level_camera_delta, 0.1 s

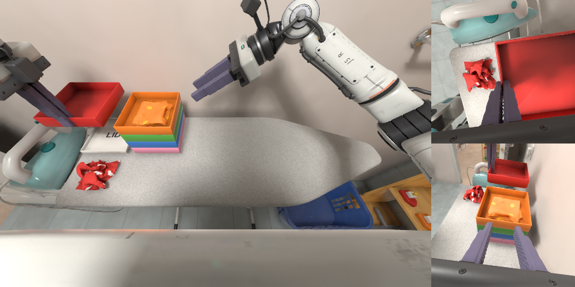R -50 244 356, -82 58 0, 0 0 100, 44. L -402 286 276, 0 100 0, 1 0 100, 3. Base. Head 0 55. Camera 1342, 0 82 57, 100 0 0

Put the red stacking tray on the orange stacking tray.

R500500500 L503486500500500500497 B500500500 E500500
